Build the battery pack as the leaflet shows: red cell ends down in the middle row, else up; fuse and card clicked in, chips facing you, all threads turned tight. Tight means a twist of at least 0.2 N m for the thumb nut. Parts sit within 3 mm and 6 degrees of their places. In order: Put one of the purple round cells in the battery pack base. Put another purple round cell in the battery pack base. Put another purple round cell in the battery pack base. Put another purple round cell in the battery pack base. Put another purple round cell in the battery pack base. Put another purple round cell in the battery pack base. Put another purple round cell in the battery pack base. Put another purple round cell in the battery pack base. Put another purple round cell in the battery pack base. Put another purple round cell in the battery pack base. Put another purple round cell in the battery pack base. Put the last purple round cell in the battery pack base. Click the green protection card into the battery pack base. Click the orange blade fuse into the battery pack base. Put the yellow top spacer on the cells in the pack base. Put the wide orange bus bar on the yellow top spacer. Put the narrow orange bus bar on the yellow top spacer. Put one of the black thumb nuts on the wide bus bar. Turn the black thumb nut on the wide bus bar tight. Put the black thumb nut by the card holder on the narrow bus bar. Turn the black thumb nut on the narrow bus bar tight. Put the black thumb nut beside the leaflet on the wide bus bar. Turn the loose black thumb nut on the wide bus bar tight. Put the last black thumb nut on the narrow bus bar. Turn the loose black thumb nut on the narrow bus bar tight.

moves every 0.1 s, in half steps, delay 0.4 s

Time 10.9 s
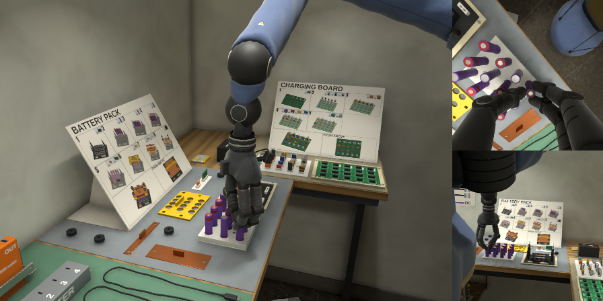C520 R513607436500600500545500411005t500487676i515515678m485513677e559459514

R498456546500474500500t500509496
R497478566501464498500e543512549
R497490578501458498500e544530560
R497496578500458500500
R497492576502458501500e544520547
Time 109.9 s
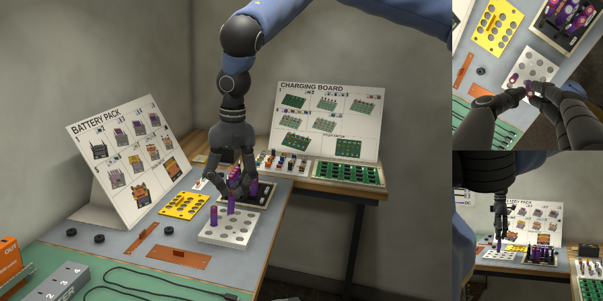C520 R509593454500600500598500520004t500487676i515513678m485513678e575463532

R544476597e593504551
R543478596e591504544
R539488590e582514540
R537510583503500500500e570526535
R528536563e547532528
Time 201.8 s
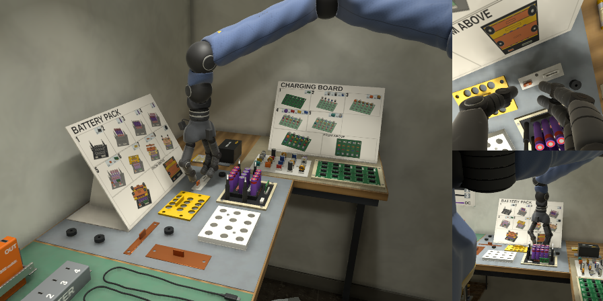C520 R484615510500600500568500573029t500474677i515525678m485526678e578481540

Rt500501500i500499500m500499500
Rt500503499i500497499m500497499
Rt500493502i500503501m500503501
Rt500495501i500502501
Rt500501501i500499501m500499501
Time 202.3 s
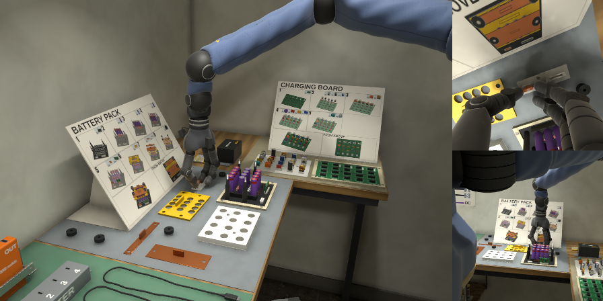C520 R484619510500600500568500573015t500482675i515520677m485519677e577484540

Rt500503501i500497501m500497501
Ri500496501
Rt500504500i500496500m500495500
Rt500505500i500495500m500495500
Rt500501500i500499500m500495500
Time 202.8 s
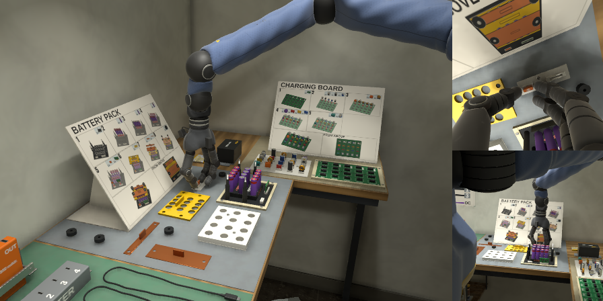C520 R484619510500600500568500573018t500480676i515520678m485519678e577484540

Rt500499500m500495500
Rm500495500
Rm500495500
Rt500502499i500498499m500499499
Rt500510496i500492497m500495497
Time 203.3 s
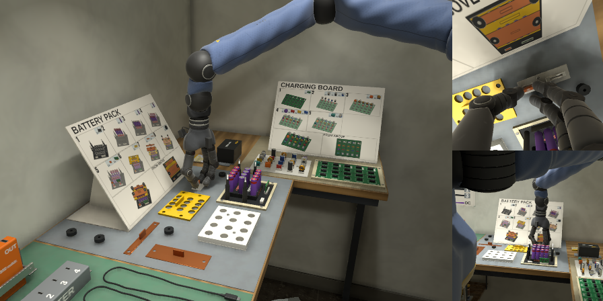C520 R484619510500600500568500573012t500481677i515518679m485513678e577484540

Rt500518493i500486495m500490495
Rt500522490i500481492m500486493
Rt500518492i500480492
Ri500478491m500493497
Rm500495498
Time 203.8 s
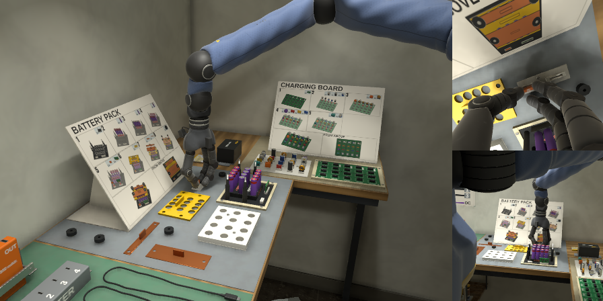C520 R484619510500600500568500573004t500485675i515518678m485505676e577484540

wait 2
R501492498
R503478497
R504460495
R507430485
R514408470
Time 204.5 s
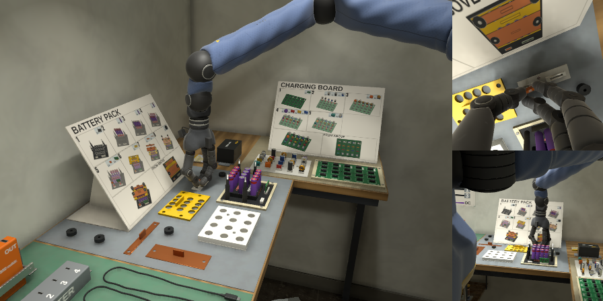C520 R484619509500600500568500573000t500487675i515518679m485499673e577484540

R528412445e515454497
R541438422
R554466410501502498500i500477490
R565488406
R582498417498502499500e517500511
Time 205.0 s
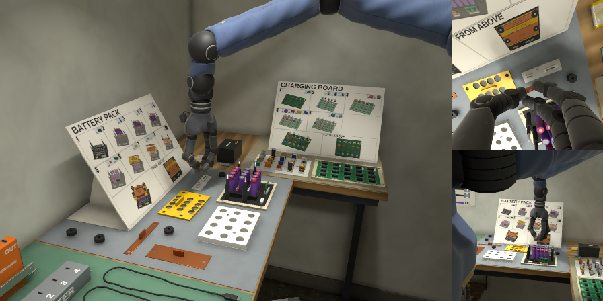C520 R487602504499600500568500573000t500487675i515518679m485499673e582474541

R596500432e530502520
R603498448498502499500e541504526
R609498460500504497500e545506527
R604496475503504497500e543504526
R593502492507504495500t500515494e535504521
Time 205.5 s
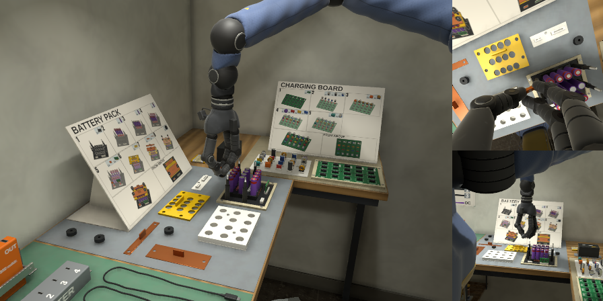C520 R506598482499600501569500572000t500487675i515518679m485499673e587471543

R563514511509502495500e517506511
R535532527511502493500e497514503
R515558528509502495500e484528500
R507576519e480540499
R505564509t500516493i500476490m500494498e486538501
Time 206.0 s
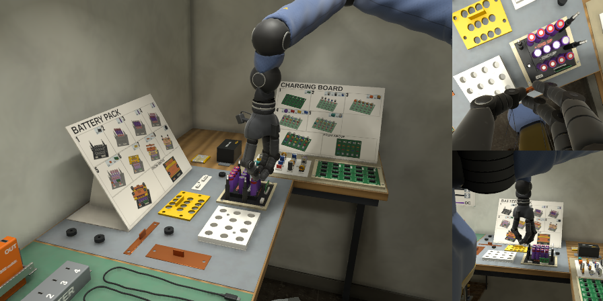C520 R530599479500600505571496570000t500487675i515518679m485499673e596471548

R505538504503500500500e492528504
R504516501
hold
hold
hold
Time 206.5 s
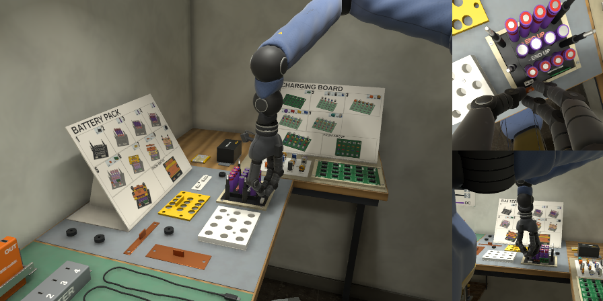C520 R533613484503599510572491569000t500487675i515518679m485499674e592477548

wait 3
R500504500497500500500i500475489
R499510502
R500512503498500499500
R500510500498500499500
R501508498
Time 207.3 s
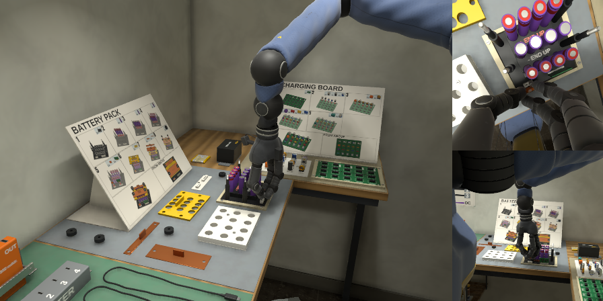C520 R533615484503599510572491569000t500487675i515518679m485498674e592479548

R503508497
R503510497
R503512497
hold
hold
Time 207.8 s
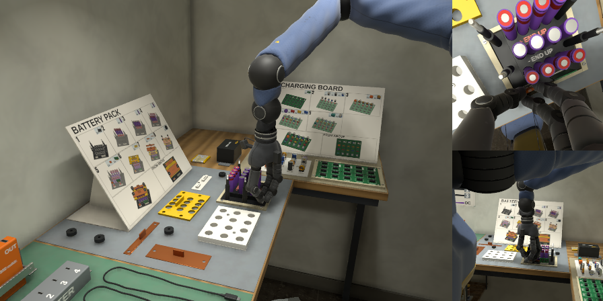C520 R533618485504600508572491569000t500487675i515517678m485498674e592482549

hold
R501502498t500512495i500481493m500496498
R501500498t500504498i500493498m500499499
Rt500499500i500501500m500501500
R503498497t500498500i500502500m500502500
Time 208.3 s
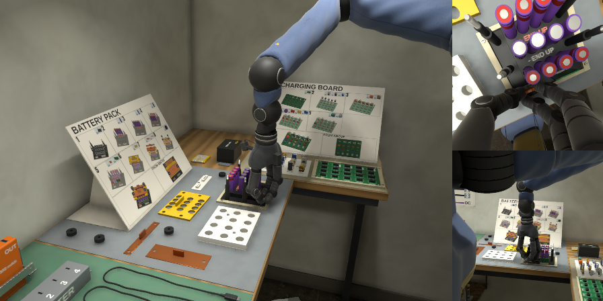C520 R533619485504600509572491569000t500487675i515517678m485498674e592482549

Rt500497500i500503500m500503500
R501496498t500496500i500503500m500505500
R501488498t500493500i500504499m500515502
R501480498t500495501i500502500m500516504
R503474500496500502500t500498501i500499500m500514504
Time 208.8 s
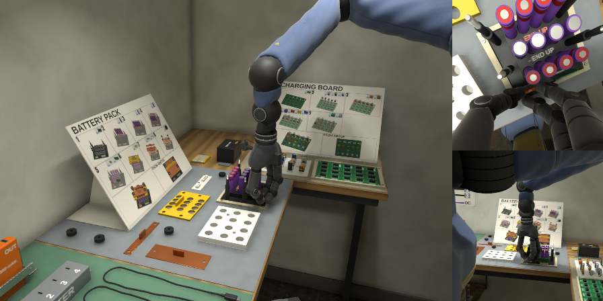C520 R533619485504600508572491569004t500484676i515520679m485500674e592482549

R504472501492500504500i500497500
R505474504489500507500m500504501e552500525
R503482503489500507500e549500523
R502490501e531506516
R501496498497500500500e512510507
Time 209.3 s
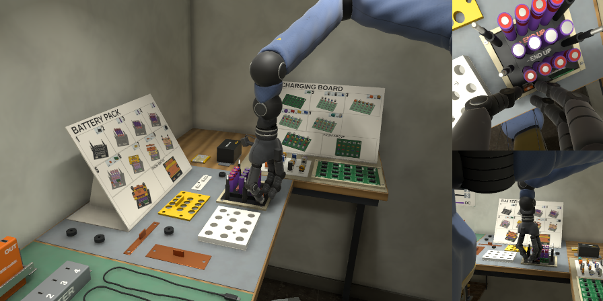C520 R533615485503600505572494569019t500479677i515522678m485518678e597481551

R500496497e505506504
Re504502501
hold
hold
hold
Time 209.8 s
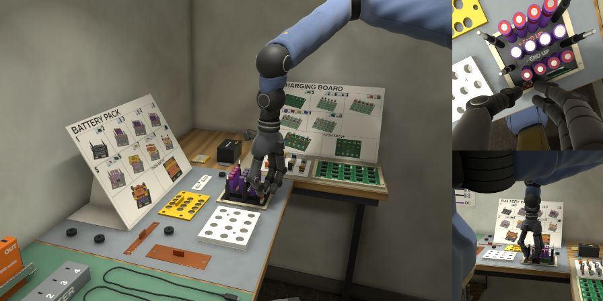C520 R533613486500600500572500570019t500479677i515520678m485520678e603481554

hold
Rt500504500i500495500m500496500
Rt500505500m500495500
Rt500505500i500495500m500495500
Rt500505500i500494500m500495500
Rt500505500i500495500m500495500
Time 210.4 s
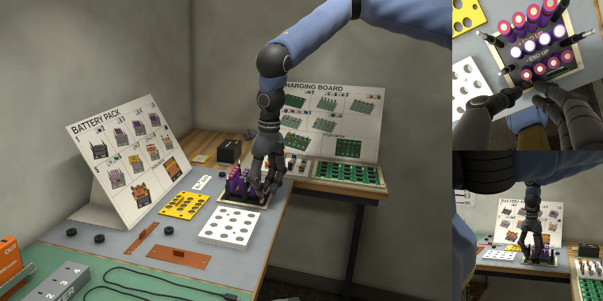C520 R533613486500600500572500569017t500480677i515520678m485519678e603481554

Rt500505500i500494500m500495500
Rt500505500i500494500m500495500
Rt500502499i500498499m500498499
Rt500508496i500493497m500493497
Rt500516492i500488494m500487494
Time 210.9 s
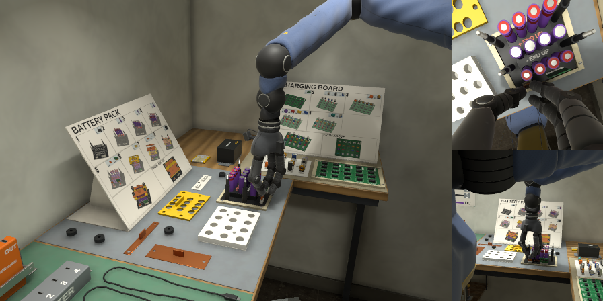C520 R533613486500600500572500570001t500488677i515511678m485511678e603481554

R500498497500502500500t500520490i500484493m500484493
R500500497500514500500t500515493i500488495m500488495
R501502496500524500500t500509496i500493497m500493497
R503506497500518500500t500502499i500498499m500498499
R503508497t500497501i500502501m500502501
